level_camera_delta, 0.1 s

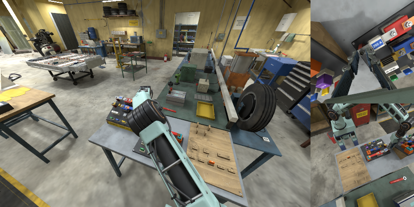R -60 600 567, 0 100 0, 78 0 -63, 22. Base. Camera 691, 0 59 81, 100 0 0

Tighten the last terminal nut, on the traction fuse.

R500499500500443500500 B500500500
